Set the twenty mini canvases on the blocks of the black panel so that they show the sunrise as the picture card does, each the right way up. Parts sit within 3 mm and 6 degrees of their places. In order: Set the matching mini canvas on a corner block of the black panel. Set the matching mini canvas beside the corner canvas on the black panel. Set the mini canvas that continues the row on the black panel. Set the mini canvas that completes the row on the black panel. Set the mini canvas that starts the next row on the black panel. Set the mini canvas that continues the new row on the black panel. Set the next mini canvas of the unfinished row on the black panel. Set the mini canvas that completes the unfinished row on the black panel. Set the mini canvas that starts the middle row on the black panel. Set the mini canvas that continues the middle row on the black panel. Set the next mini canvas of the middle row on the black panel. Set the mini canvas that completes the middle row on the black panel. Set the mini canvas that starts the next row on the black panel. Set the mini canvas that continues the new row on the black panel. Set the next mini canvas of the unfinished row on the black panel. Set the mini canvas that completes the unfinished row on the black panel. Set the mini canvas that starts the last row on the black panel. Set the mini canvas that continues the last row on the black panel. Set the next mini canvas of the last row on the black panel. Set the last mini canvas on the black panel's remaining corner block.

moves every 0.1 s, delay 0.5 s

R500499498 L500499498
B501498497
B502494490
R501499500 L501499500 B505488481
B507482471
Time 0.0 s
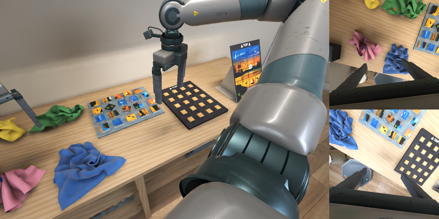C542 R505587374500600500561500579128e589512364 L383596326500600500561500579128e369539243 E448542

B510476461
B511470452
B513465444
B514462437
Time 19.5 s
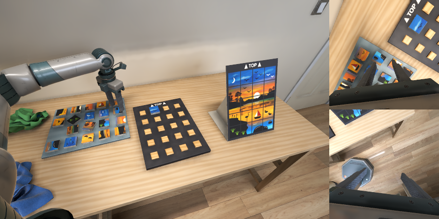C544 R634586279500600500596500471128e655511197 L434637398500600500579500439057e377564338 E517544

L460513494500522501500
L475509496500514501500
hold
hold
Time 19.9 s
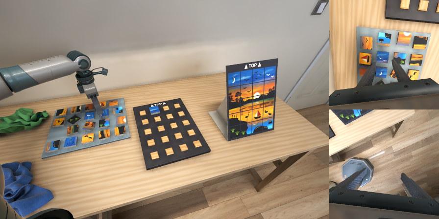C544 R634586279500600500596500471128e655511197 L411639396500600500546500411057e365562327 E517544

hold
hold
hold
hold
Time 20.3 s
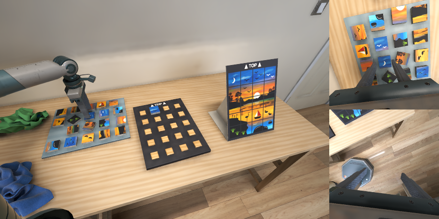C544 R635586279500600500596500471128e655511197 L399643394500600500524500403057e359562320 E517544

hold
L501499499
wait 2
L500499499500506500497
L500499499500514500500
L501499499500524500500
L501499499500531500500
L501498499500537500500
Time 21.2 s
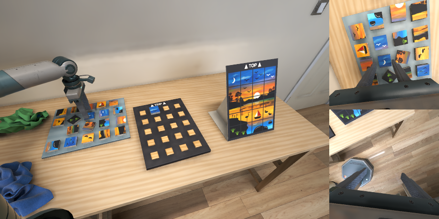C544 R634586279500600500596500471128e655511197 L398643394500600500523500403057e359562320 E517544

L501498498500540500500
L501499498500541499500
L501499498500541499500
L502499498500542500500
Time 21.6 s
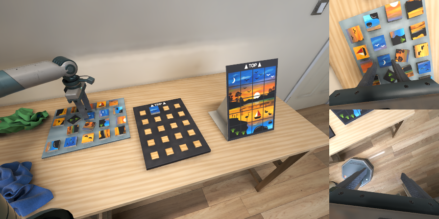C544 R634586279500600500596500471128e655511197 L398643394499600500511500401054e359562320 E517544

L502499499501542500500
L502499499500542500500e502497503
L501499499500541500500
L501498499500540500500
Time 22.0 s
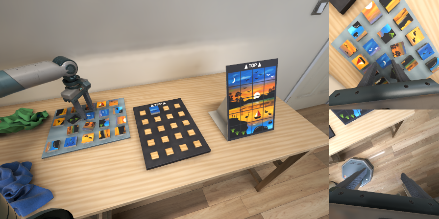C544 R634586279500600500596500471128e655511197 L399643394500600500469500405054e359562320 E517544

L501499498500537500500
L501499498500531500500
L501499498500524500500
L500499499500515500500
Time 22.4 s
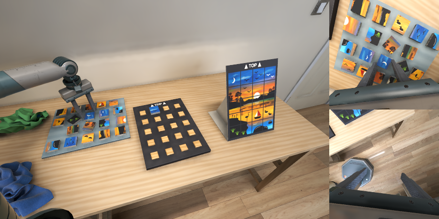C544 R634586279500600500596500471128e655511197 L399643394500600500429500429054e359562320 E517544

L500499499
hold
hold
hold
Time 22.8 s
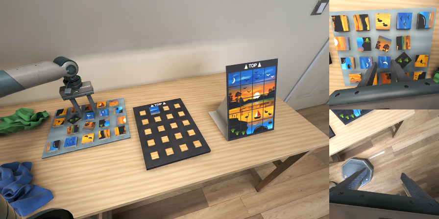C544 R634587279500600500596500471128e655511197 L400643393500600500407500464054e359562320 E517544

L499505498
L499511498
L499515498
L499514498
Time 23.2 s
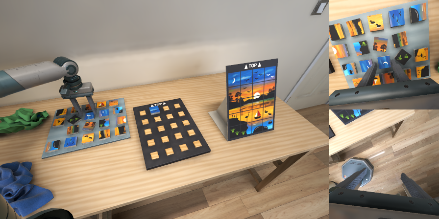C544 R634587279500600500596500471128e655511197 L400643393500600500403500477054e359562320 E517544

L499510499
L500506499
L500503499
L500501499501500500491
L500500499
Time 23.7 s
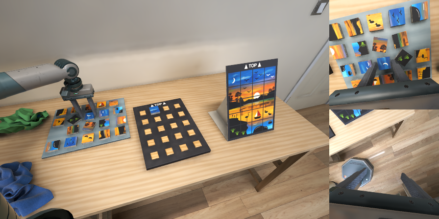C544 R634587279500600500596500471128e655511197 L399646393500600500403500477054e359563320 E517544

hold
L500499499500500500493
L500498499
L500492499
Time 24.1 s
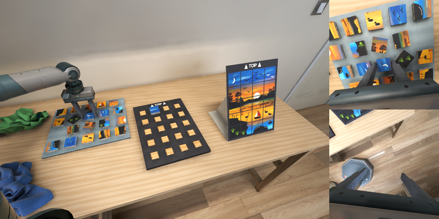C544 R634587279500600500596500471128e655511197 L399649393500600500403500477054e359563320 E517544

L501485499500500500504
L503479499500498500500
L509476500500494500500
L519476501500487500500
L532477502500479500500
